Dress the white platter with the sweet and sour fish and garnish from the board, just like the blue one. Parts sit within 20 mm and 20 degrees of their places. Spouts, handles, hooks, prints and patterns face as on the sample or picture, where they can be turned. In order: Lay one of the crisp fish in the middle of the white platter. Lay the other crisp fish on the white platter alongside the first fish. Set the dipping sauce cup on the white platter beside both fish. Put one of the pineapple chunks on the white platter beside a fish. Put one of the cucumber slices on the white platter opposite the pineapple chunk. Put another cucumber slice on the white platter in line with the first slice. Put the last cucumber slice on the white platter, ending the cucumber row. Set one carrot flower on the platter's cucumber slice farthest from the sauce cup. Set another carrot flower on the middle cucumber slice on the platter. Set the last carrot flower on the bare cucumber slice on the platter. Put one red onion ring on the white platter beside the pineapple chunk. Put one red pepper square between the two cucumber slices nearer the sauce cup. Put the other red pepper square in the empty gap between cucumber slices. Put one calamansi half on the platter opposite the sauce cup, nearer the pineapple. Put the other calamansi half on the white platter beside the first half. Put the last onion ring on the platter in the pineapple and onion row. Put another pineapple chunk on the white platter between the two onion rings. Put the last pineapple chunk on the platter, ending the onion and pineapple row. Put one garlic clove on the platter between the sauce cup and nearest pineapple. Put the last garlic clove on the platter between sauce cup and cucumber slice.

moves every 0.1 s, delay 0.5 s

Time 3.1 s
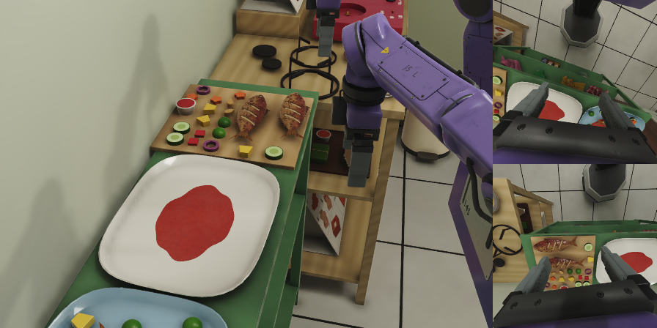C538 R543642542500600500493500400094e602588482 L545647436500600500494500400094e576596358

hold
B500500495
B500500481
R501500501 B500500462
L501500502 B500500446
B500500437
R502500502 B500500435
B500500440
B500500451
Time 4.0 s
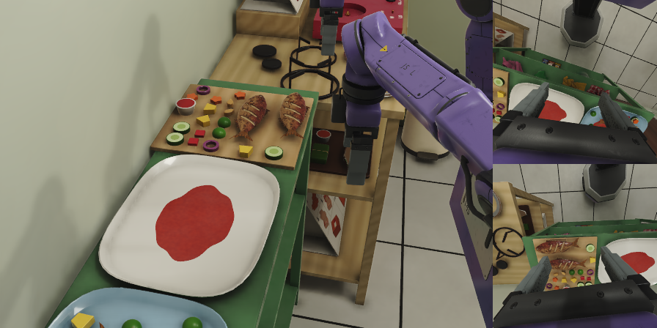C538 R549642546500600500488500401094e605588484 L545647440500600500489500401094e572596361

B500500468
R498500498 B501500486
B510500498
R497500499 L498500499 B525500502
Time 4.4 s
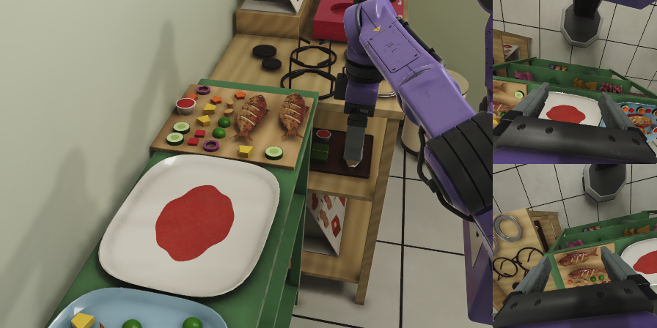C538 R570643560500600500472500404094e613588488 L549647456500600500472500404094e563596371

B540500501
B547500500
B546500500
B536500500
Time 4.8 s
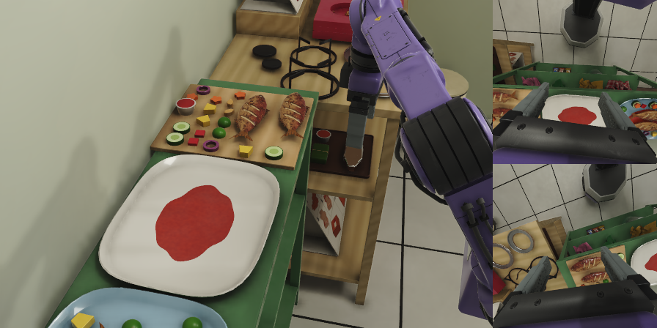C538 R581642564499600500465500407094e619588490 L552647462500600500465500406094e557596379

B519500500
B505500505
B499500515
B499500530
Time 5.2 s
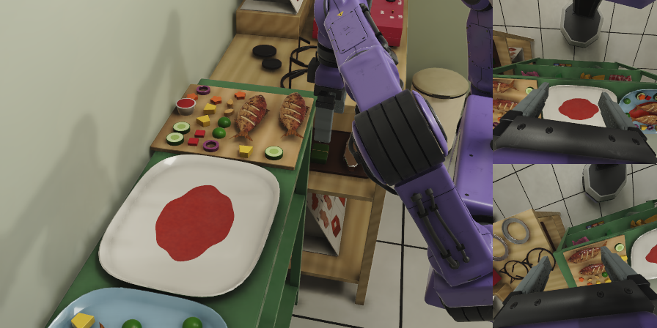C538 R561643571500600500465500406094e602588496 L532647469500600500465500406094e540596385

R497501499 L497501499 B499500544
R492502500 B500500556
B501500565
L501499497 B501500571
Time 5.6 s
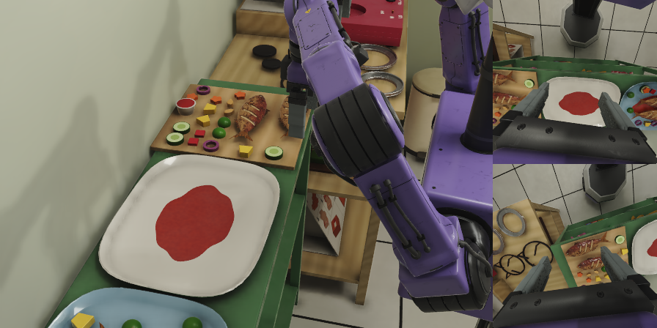C538 R556642572500600500466500406094e596588498 L529647469500600500466500406094e536596386

R502498498 B500500574
B499500575
B500500574
B500500570
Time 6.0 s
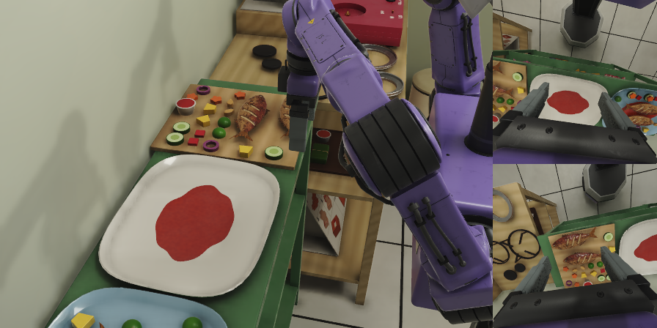C538 R538643563500600500479500402094e590588496 L524647458500600500479500402094e542596378

B500500562
R501500500 B500500552
B500500540
L501500502 B500500527
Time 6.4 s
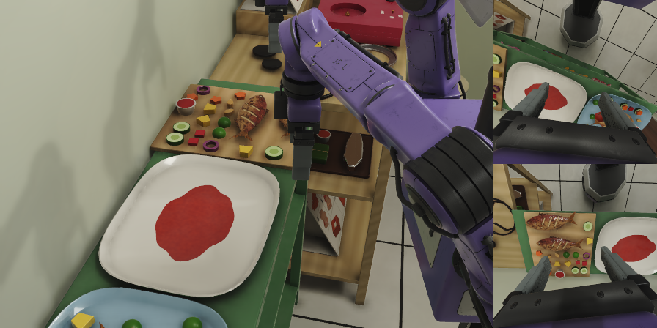C538 R510642541500600500503500400094e574588488 L522647436500600500503500400094e560596361

R501500502 B500500512
R501500503
hold
hold
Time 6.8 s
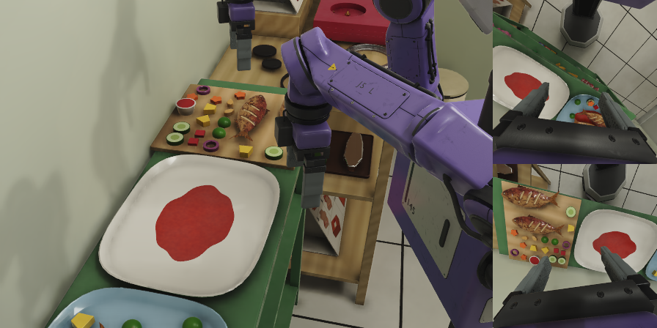C538 R495642525500600500518500402094e568588482 L523647422500600500518500402094e570596355

hold
R500500499
hold
hold
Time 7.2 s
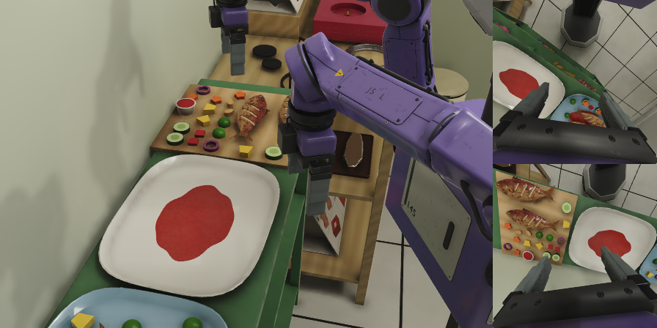C538 R493642521500600500521500402094e566588480 L523647420500600500521500402094e574596353

L500500501
hold
hold
hold
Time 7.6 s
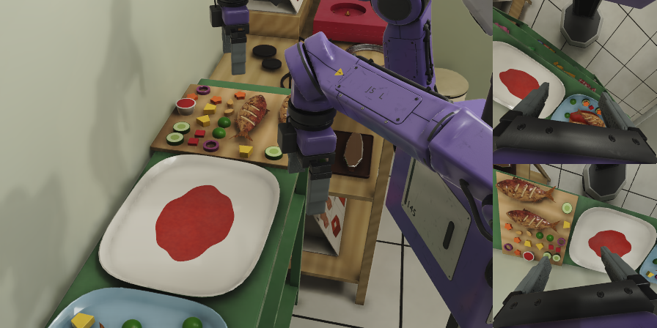C538 R493642521500600500521500402094e566588480 L524647420500600500521500402094e574596353

R500500500
R501501505502498500500
R503503515505495499500
R506506528510491498500
R509509542514486497500e496501501
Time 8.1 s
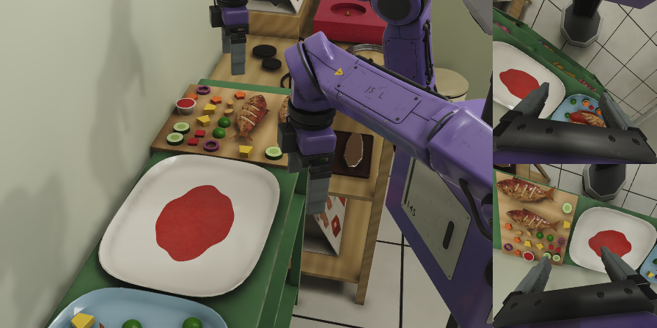C538 R493642521500600500521500402094e566588480 L524647420500600500521500402094e574596353

R513510555519481495500e495501501
R517509567523476491500e494501501
R521506576526470487500e494501503
R524502583529464482500e493501503
R526498587530459476500e492502503
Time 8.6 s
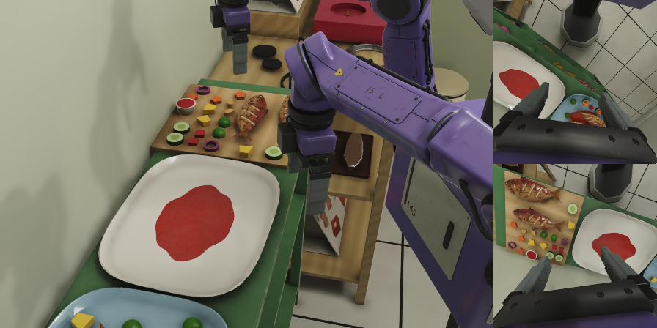C538 R494644528501600508528507404094e565588481 L524647420500600500521500402094e574596353

R528493587531455469500e491502503
R527489584530452462500e491503503
R524487578528449456500e491503503
R520488569526447450500e490503503
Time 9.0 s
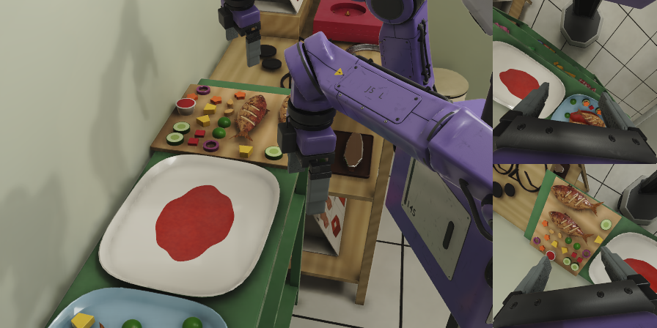C538 R499647551505594535557526422094e563588482 L523647420500600500521500402094e574596353

R516492558524446445500e490503503
R512498546521445442500e490503502
R507506534518445440500e490503503
R504513522515446441500e490503504
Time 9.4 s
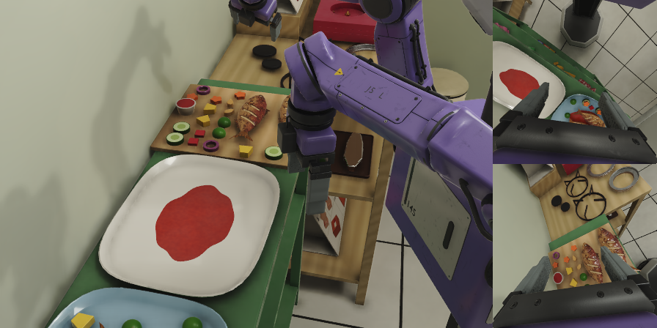C538 R508645581507572569595516474094e560589484 L524647420500600500521500402094e574596353

R501520512512447443500
R500526503510448447500e491503506
R500530495507450452500e491504506
R502531488506453457500e491503506
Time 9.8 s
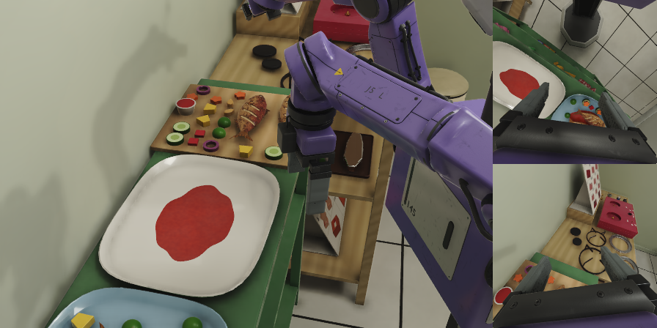C538 R513643602493548587582453533094e558589485 L524647420500600500521500402094e574596353

R504532483503456462500e495502508
R508531480501460468500e496501508
R510529479499465473500e497501507
R512526479499470478500e498501506
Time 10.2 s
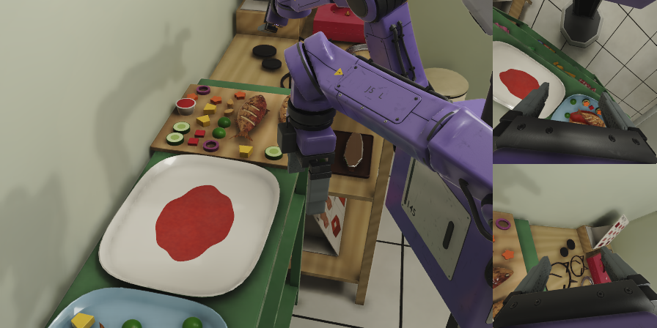C538 R513648606472547584514415552094e556590487 L524647420500600500521500402094e574596353

R511522481498475482500e498501505
R510517485498481487500e498501504
R507510490499488491500
R504505495
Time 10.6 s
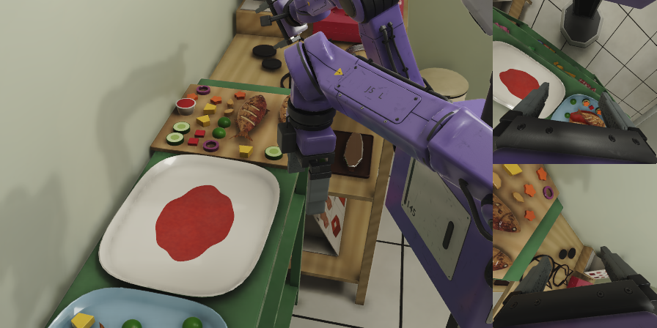C538 R515661600455561565443424532094e553591490 L523647420500600500521500402094e574596353

hold
hold
R502504495498499499493e493503497 L501501494500498500500
R505509490497499497500e486506494 L502501487500496500500
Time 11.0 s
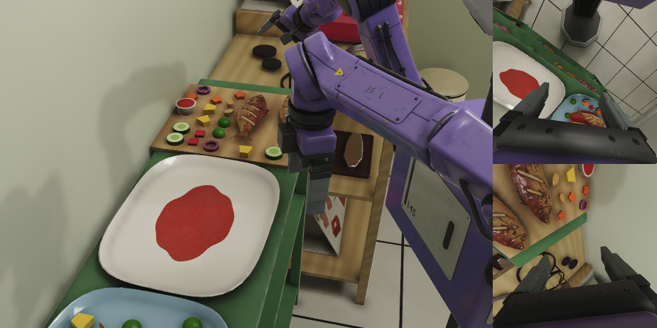C538 R519667594452571551423438514094e552591491 L524647420500600500521500402094e574596353

R509517483493498491500e480510492 L503502475500493500500
R512523476489497485500e478512493 L504503465500490500500
R515532471483495480500e476515498 L505504455500487500500
R518538468479494476500e474517504 L506505448500485500500
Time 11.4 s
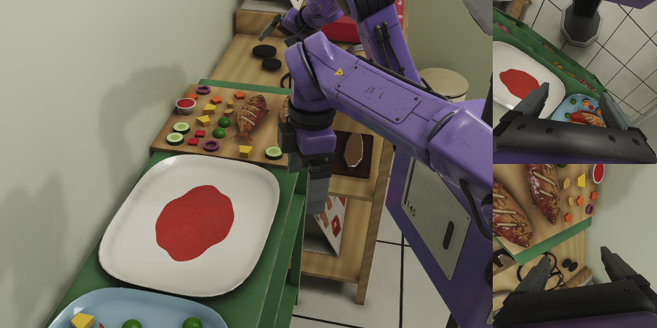C538 R520669593452573549420441510094e552591491 L524647420500600500521500402094e574596353

R518542469477493475500e476516513 L507505446500484500500e520513459
R517541472478493475500e479515518 L507505449500485500500e518516460
R514538477480493479500e481515521 L506504455499486499500e515515467
R511533483483494483500 L504504462499489499500e513515473
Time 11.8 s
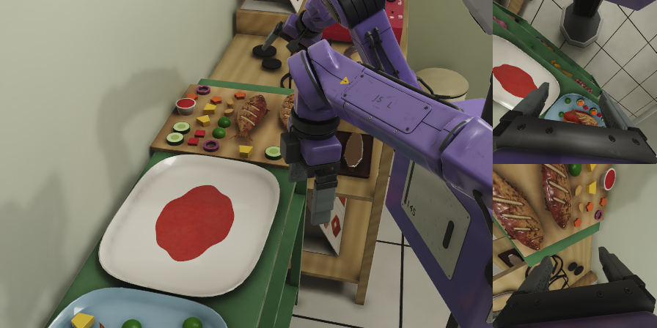C538 R523675587461583540413452513087e544595489 L525648411500600500530500405094e579596345

R507526489488496488500 L503503471499491499500e508513479
R504521494493498493500 L502502479499494500500e505511484
R502512497497499497500 L502501488e502507491
R500506499
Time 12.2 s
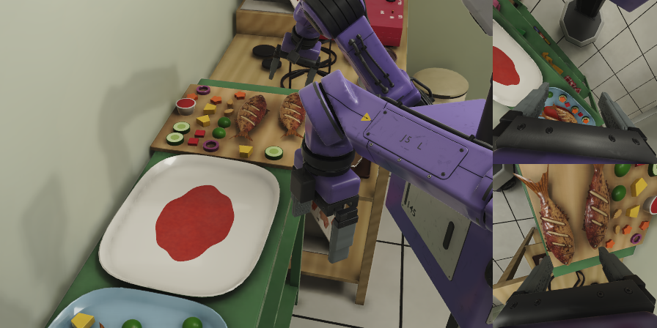C538 R528688578482597517403480514087e538600492 L527649395499600501545501411094e585600334

R500501500
hold
hold
hold
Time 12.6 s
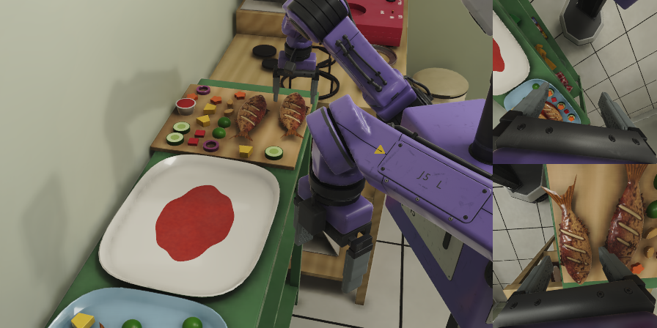C538 R531698573500600500401500510087e532605498 L529651383500600500556500417094e589605325

hold
R500506500
R500514500
R500523500
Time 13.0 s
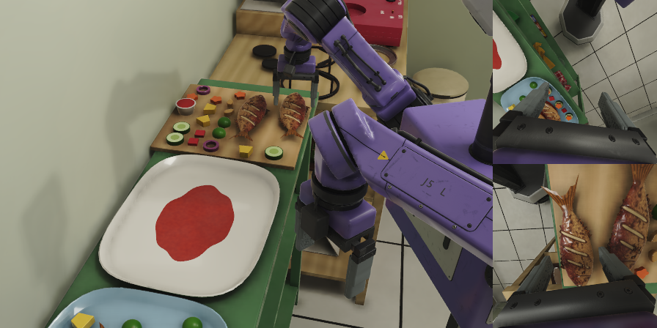C538 R531699573500600500400500510087e532605499 L529651382500600500556500417094e589606325

R500526500
R500523500
R500517500
R500510500
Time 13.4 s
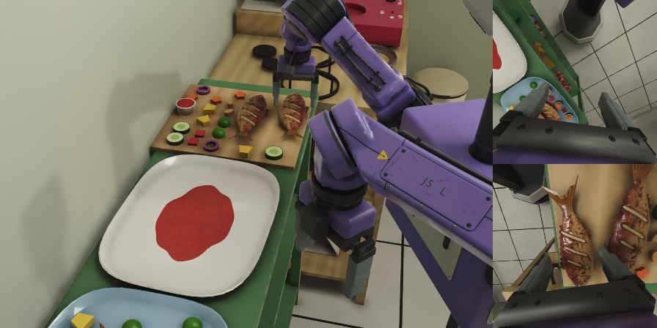C538 R531700573500600500400500510087e532605499 L529651382500600500556500417094e589606325

hold
hold
hold
R500500500500500500497
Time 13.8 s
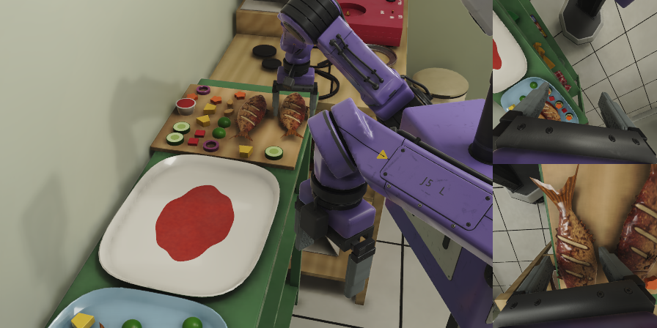C538 R531709573500600500400500510087e530608503 L529651382500600500556500417094e589606325

R500500500500500500496
R500499500500500500497
hold
R500499500500500500497
hold
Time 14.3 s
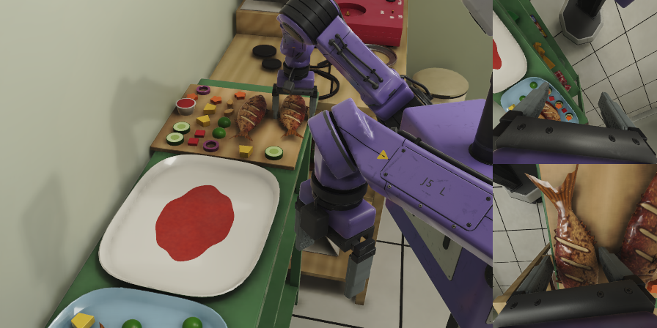C538 R531710573500600500400500510087e530608504 L529651382500600500556500417094e589606325

R500500500500500500497
hold
hold
R500500500500500500497
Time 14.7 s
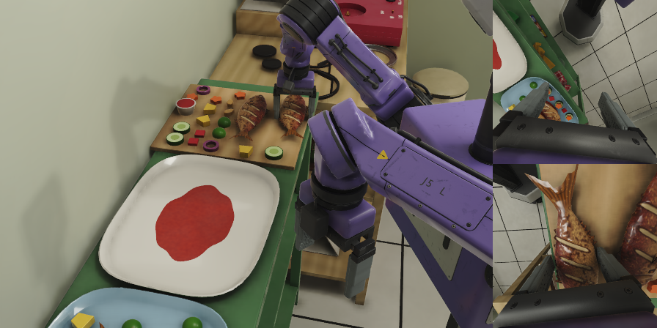C538 R531710573500600500400500510078e530608503 L529651382500600500556500417094e589606325

R500499500
R500493500
R500484499
R498471495500499500497
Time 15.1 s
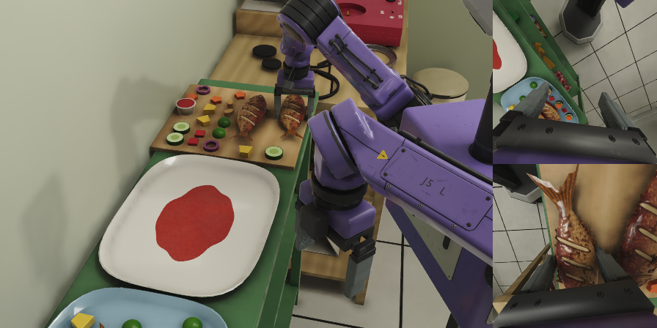C538 R531710573500600500400500510076e530608503 L529651382500600500556500417094e589606325

R495463487500496500496e507489473
R487466472500487500508
R480476457500476500500
R476487450500467500508
R476493450500461500500
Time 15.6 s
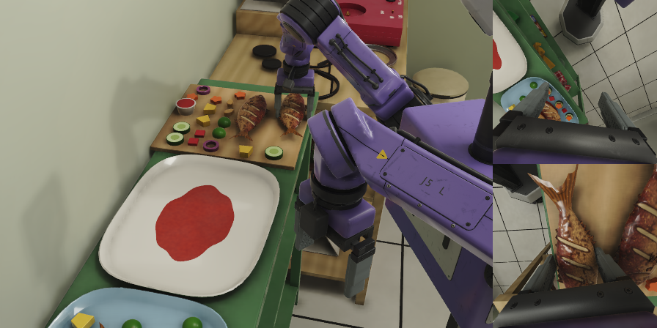C538 R531707573500600500400500510074e531606501 L529651383500600500556500417094e589606325

R477497452499459500500e516494463
R478499453499458500500e516496466
R478500453499458500500e517497468
R478500453500458500500e518496470
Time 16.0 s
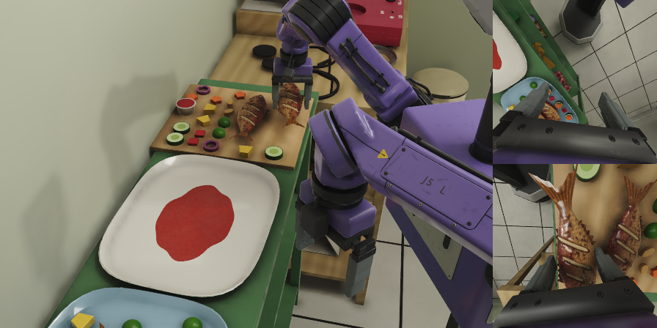C538 R526697562500600500400500491072e535602486 L529651382500600500556500417094e589606325

R478500453500458500500e523492478
R478499453500458500500e529486490
R477499453499458500500e531484497
R477499453499458501500e529485502
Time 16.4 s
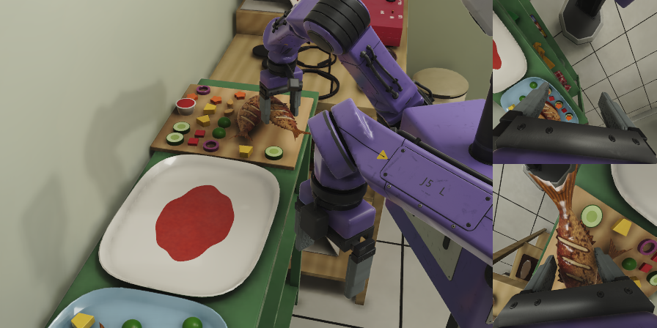C538 R519696546500600500416500445072e541600474 L529651382500600500556500417094e589606325

R476499453499458501500e525488504
R476499453499458501500
R477499452499458500500e515492505
R477499452499458500500e511493508
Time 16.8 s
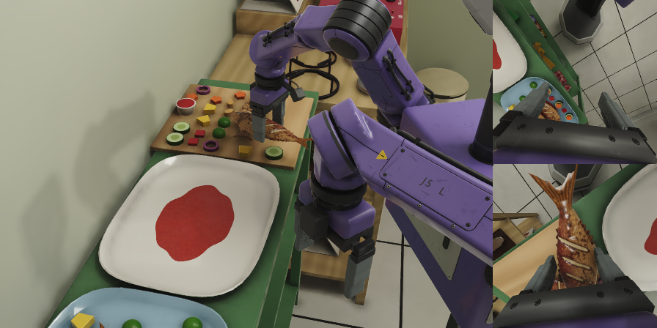C538 R512696531501600500448501415072e547598468 L529651382500600500556500417094e589605325

R477499452499458501500e507494508
R477499453499458501500
R477500453499458501500e499497509
R477500453500458500500e496498514
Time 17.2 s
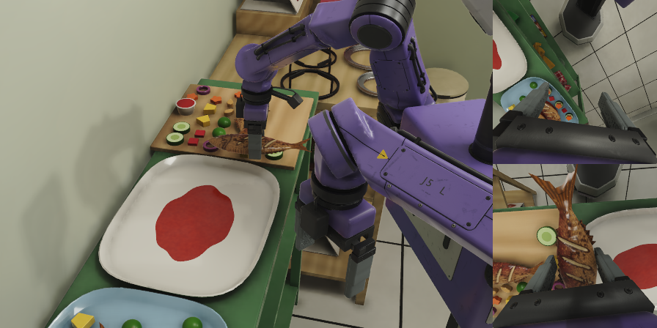C538 R504696515500600500496500400072e556594468 L529651382500600500556500417094e589606325

R477503453499458501500e491500513
R477506454499459501500
R478515454499462501500
R479523457500467500500
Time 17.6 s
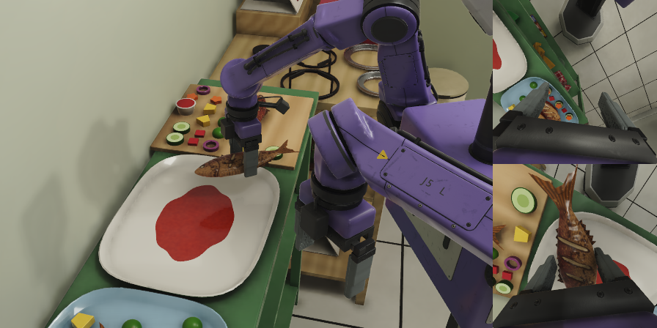C538 R496696496500600500551500414072e559592471 L529651382500600500556500417094e589605325

R485530467500477500500
R490533479499488500500
R496529491
R499522497499499501500
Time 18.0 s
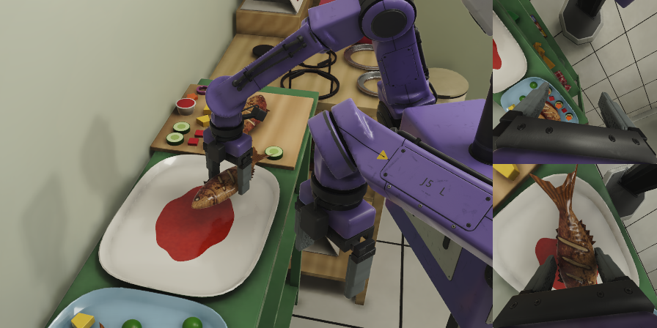C538 R488697480500600500586500449072e555593473 L529651382500600500556500417094e589606325

R501512500
hold
hold
hold
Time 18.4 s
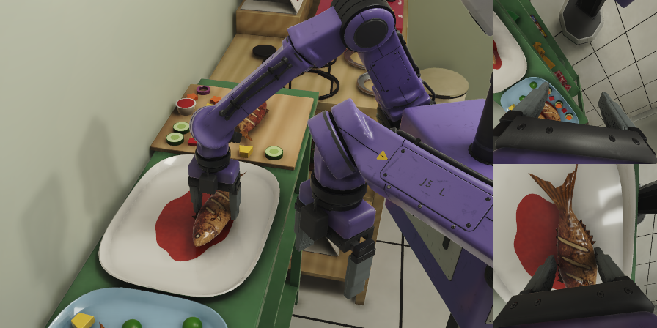C538 R483706469501600500596500473072e547597472 L529651382500600500556500417094e589606325

hold
R500500501500500500510
hold
hold
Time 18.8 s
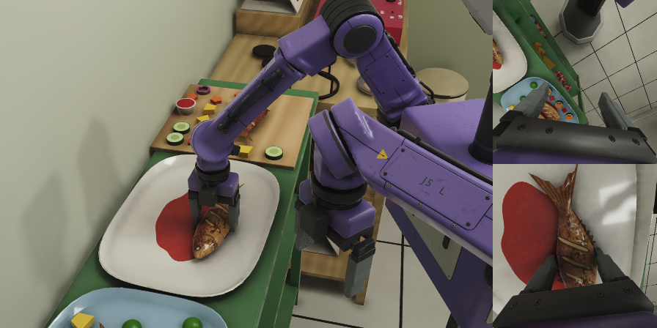C538 R483712469500600500597500474072e544599472 L529651382500600500556500417094e589606325

hold
R500499500
R500493500
R500484500
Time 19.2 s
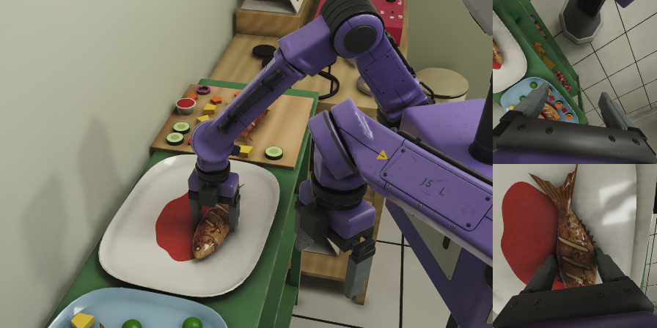C538 R483712469500600500597500474082e544599472 L529651382500600500556500417094e589606325

R501472503
R503464510e520487505
R506466527e521486512
R510473544
R512484558500499499500
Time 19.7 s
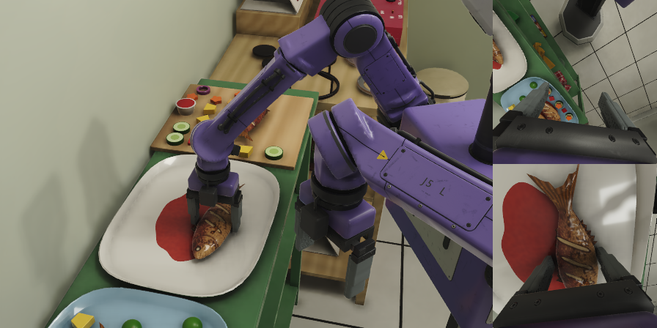C538 R483711469500600500597500474082e544599472 L529651382500600500556500417094e589606325

R513491564
R514497566
R514499565e505495529
R514500565501499500500e504497528
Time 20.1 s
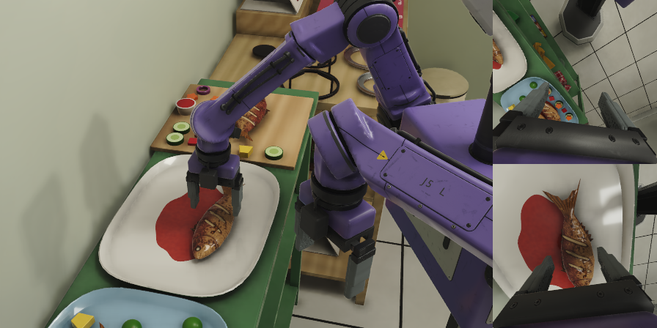C538 R484699474499600500597501474082e552593476 L529651382500600500556500417094e589606325

R514500564e503498529
R514500565501499500500e503500531
R514501566e502501529
R514501566e497503521
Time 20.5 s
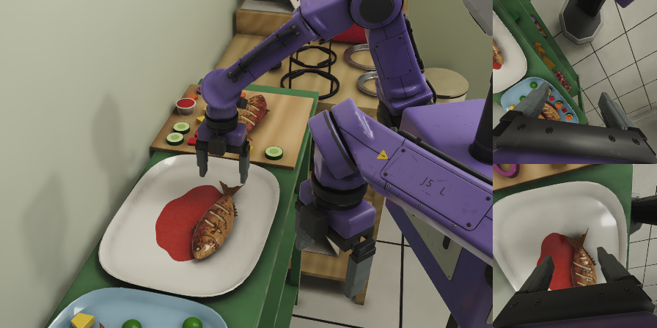C538 R488696493500600499597500475082e554591485 L529651382500600500556500417094e589606325

R514501566501499500500e490505511
R514500565e484508506
R513500565501499500500e481510507
R513500564e484511516
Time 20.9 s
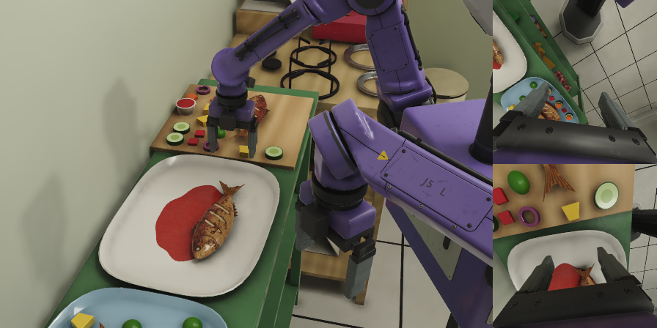C538 R493696518500600499597500476082e556590499 L529651382500600500556500417094e589606325

R512502562501499500500e488511524
R512504555e488512523
R510505547e489512520
R507506535e491510516
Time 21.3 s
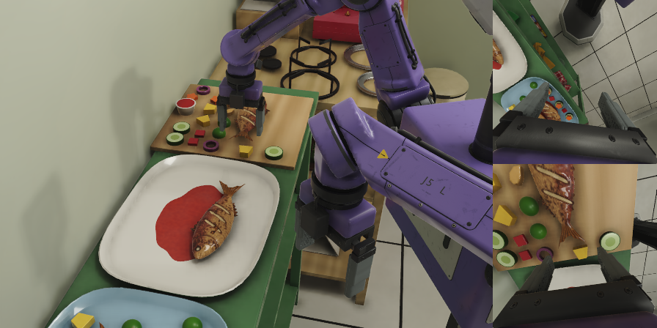C538 R497696539500600499597500477082e553591502 L529651382500600500556500417094e589606325

R504506523
R502505512
hold
hold
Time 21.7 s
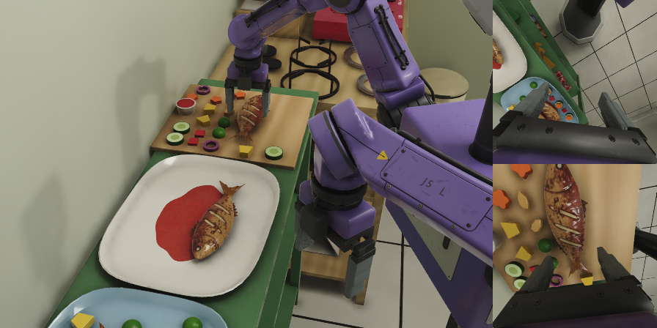C538 R501697562500600499598500478082e547596511 L529651382500600500556500417094e589606325

hold
hold
R500500500
hold
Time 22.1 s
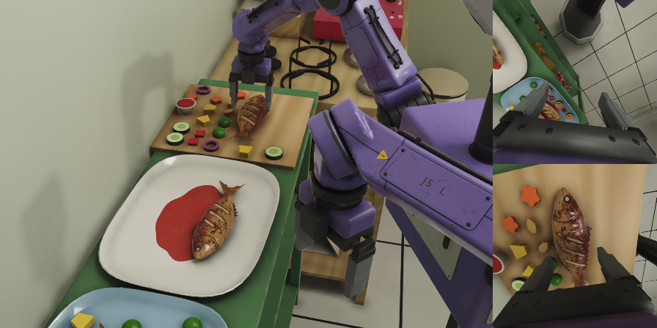C538 R503699570500600499598500478082e546598515 L529651382500600500556500417094e589606325

hold
R500507501500500500505
R499514501
R499522500
R499525500
R500524500
R500518500
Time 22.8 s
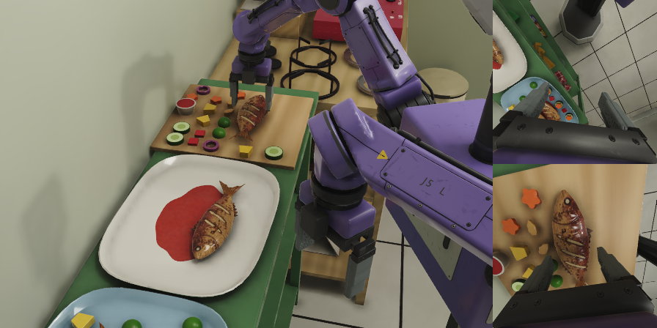C538 R503699570500600500598500478082e546599515 L529651382500600500556500417094e589606325

R500510500
hold
hold
hold
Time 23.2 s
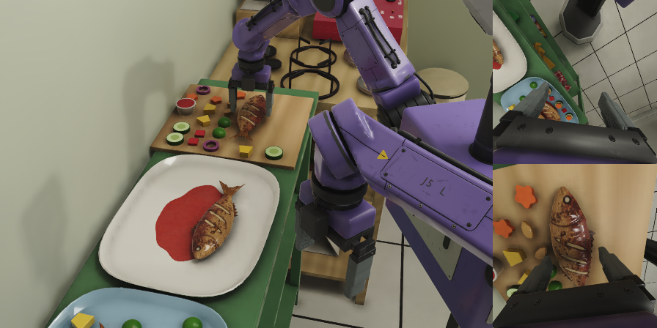C538 R502707570500600500598500478087e543602518 L529651382500600500556500417094e589606325

R500500500500500500497
R500500500500500500496
hold
hold
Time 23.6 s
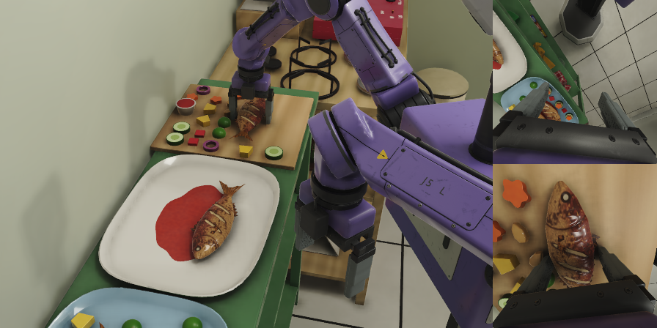C538 R502711570500600500598500478087e542603519 L529651382500600500556500417094e589606325

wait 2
R500500500500500500497
hold
R500500500500500500497
hold
R500500500500500500497
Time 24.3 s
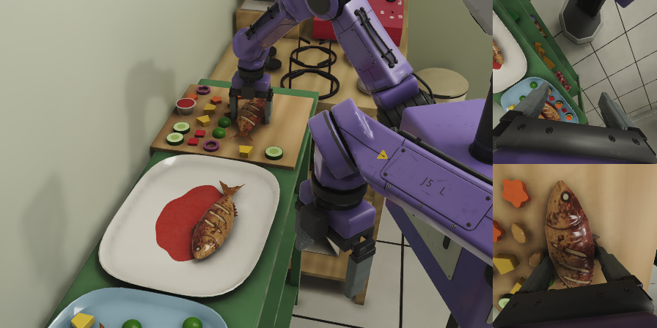C538 R502711570500600500598500478083e542603519 L529651382500600500556500417094e589606325

hold
hold
R500500500500500500497
R500496500
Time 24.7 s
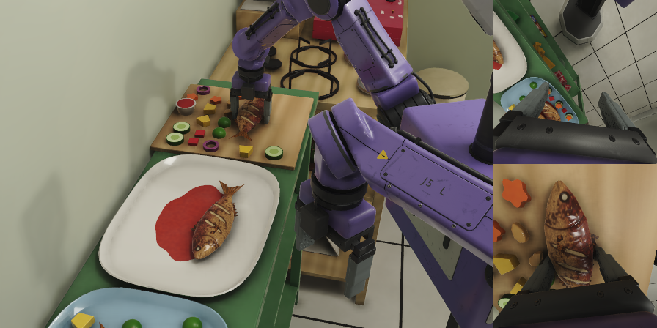C538 R502711570500600500598500478078e542603519 L529651382500600500556500417094e589606325

R500489500
R498479496500501500500
R495469488500504500497e505488479
R491468477500513500496
R485473466500524500508
R482483460500534500500
